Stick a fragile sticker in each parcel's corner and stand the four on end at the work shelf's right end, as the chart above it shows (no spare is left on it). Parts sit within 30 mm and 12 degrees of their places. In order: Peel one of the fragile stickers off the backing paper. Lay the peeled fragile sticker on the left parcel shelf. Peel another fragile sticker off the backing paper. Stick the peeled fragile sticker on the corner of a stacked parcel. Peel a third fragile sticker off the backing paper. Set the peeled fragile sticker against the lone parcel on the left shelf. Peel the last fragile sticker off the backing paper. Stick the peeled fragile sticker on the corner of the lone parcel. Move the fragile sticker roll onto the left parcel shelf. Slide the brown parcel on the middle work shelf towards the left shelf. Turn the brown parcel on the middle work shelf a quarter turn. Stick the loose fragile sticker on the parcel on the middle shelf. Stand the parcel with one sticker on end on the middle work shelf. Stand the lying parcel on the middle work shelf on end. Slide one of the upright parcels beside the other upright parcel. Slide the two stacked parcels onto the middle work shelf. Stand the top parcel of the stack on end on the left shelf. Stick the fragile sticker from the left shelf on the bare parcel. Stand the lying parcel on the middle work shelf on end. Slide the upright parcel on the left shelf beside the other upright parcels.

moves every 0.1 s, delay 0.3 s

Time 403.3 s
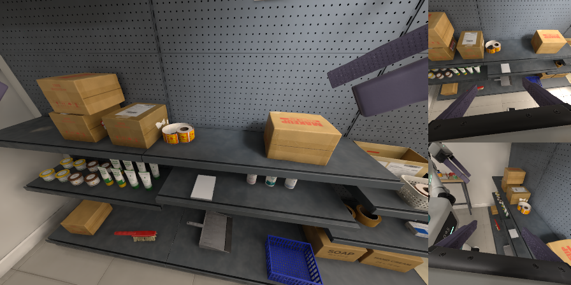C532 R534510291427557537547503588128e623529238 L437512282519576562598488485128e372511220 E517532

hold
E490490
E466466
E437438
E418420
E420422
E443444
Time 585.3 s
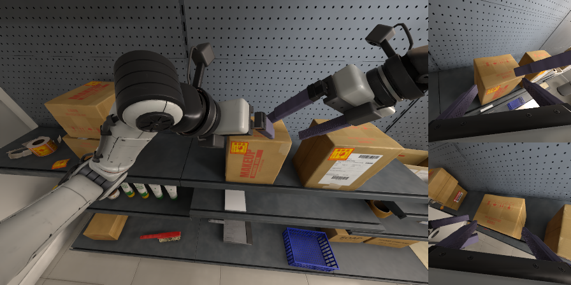C541 R544555326455579542589543514128e612560270 L518557322552566554585464461128e433567300 E505541

R500491501e500490501 L500492500
R500499501500500500500
hold
L500500500
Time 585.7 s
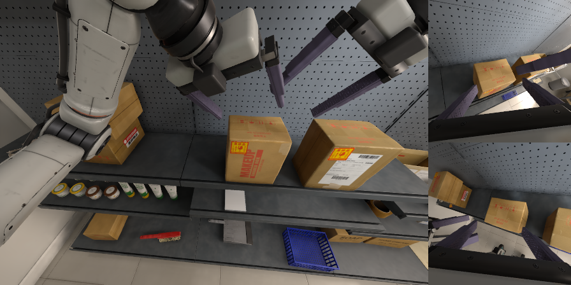C541 R545538326454584529588546507128e611540274 L517540322552574544585460467128e432545305 E505541

R499500500
R498499501501499501500
R495498502502498502500
R492497504504497503500e502500499
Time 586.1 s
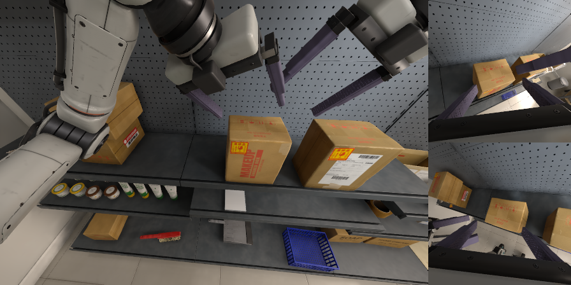C541 R545538326454584529588546507128e611540274 L517540322552573544585459466128e431545305 E505541

R488496505505495503500e503499498
R486494505506494504500e502499499
R483493506507494505500e502501499
R481491508508493506500e502501499
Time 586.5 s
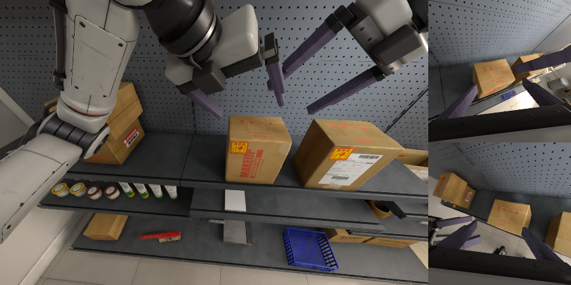C541 R542537327450581531587548512128e612540274 L517540322552573544585459466128e431545305 E505541

R479489508510492507500e503500498
R477487509511492508500e504501497
R476484509512491509500e504501497
R476482509514491510500e504500497
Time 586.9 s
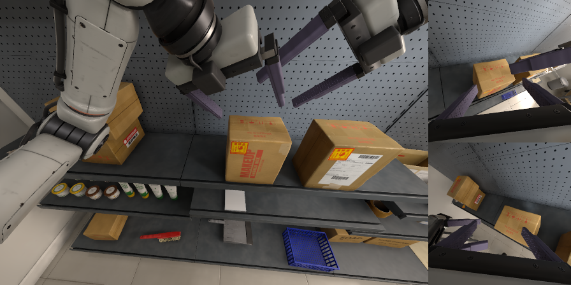C541 R534534330441573534581553527128e612540274 L517540322552573544585459466128e431545305 E505541

R475481507515491510500e505501496
R473481495513487511500e506499495
R472480483510483512500e507497493 Le501499500
R474478479509482514500e507496492 Le499500500
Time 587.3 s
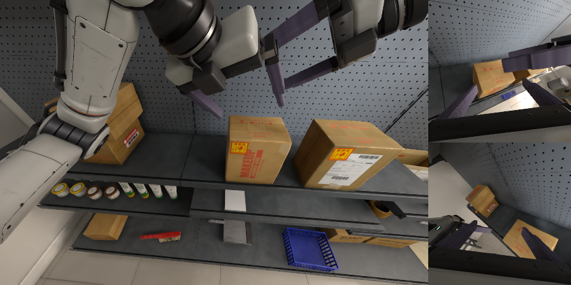C541 R524527334427557538568555548128e613540273 L517540322552573544585459466128e431545305 E505541

R478474481509484516500e507497492 Le499499500
R484470487509488518500e507497491 Le499500500
R490467493509492520500e508497490
R497464501509496521500e508497490
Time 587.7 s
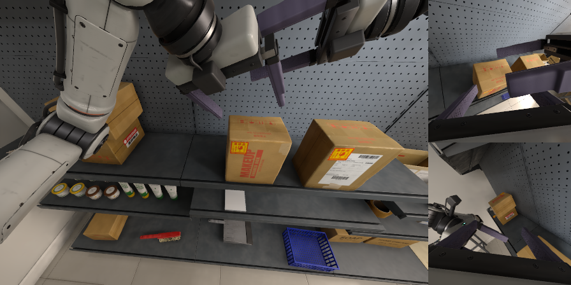C541 R512517328410536525542557571128e616538270 L517540322552573544585459466128e431545305 E505541

R504464510508501522500e507498491
R511468521506507521500e508497489
R519473531505512519500e508498489
R528479540503517517500e508497488
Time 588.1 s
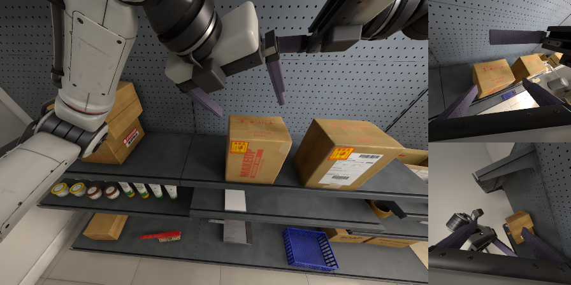C541 R508502326402504519518555582128e619536266 L517540322552573544585459466128e431544305 E505541

R536490548500521515500e508498488
R543502553498525511500e507499489
R541507550497526506500e505499492
R529504537498525502500e502498496
